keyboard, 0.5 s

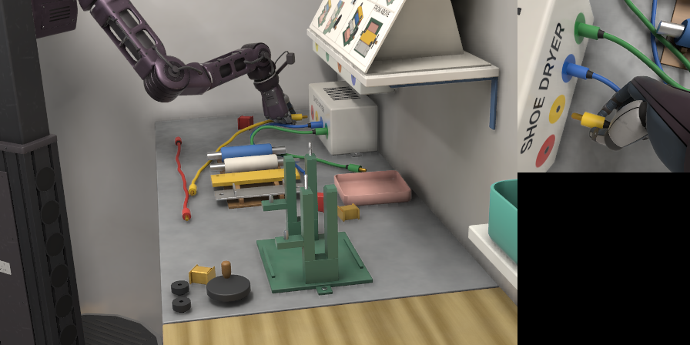R 61 568 2005, 44 61 65, 1 73 -69, 6, tips 13 26 104, 13 52 105, 5 38 54, -8 36 48, -18 34 44. Base. Camera 1447, -2 34 94, 100 5 0

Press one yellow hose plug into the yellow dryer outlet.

> d7 f6 w1 x6 thumb -3 -2 2 index 0 0 1 ring -1 0 0
